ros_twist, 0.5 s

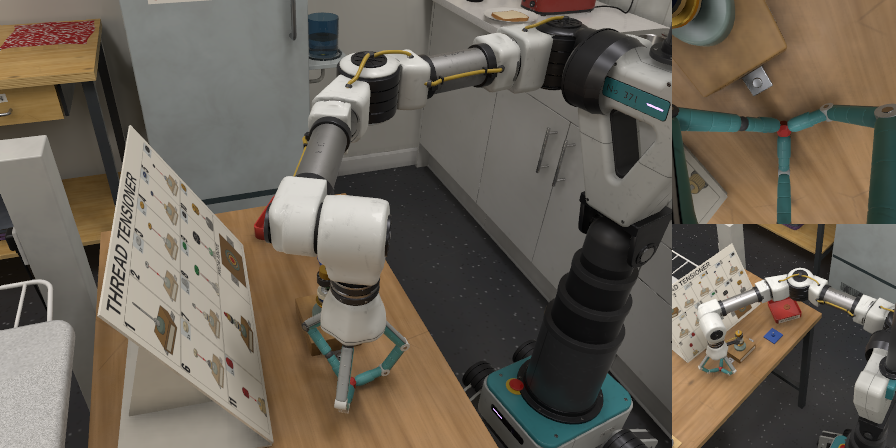R 623 83 -18, 0 0 -100, -38 93 0, 10, tips 0 -11 166, 10 6 166, -10 6 166. Camera 867 518 640, -36 -73 -58, -90 44 1

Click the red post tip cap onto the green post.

twist: {linear: {x: 0.001, y: 0.001, z: 0.052}, angular: {x: 0.00, y: 0.00, z: 0.00}}
gripper: {position: 0.000}
thumb: {thumb_x: 0.000, thumb_y: 0.006, thumb_z: -0.004}
index: {index_x: -0.008, index_y: -0.005, index_z: -0.006}
middle: {middle_x: 0.008, middle_y: -0.005, middle_z: -0.006}
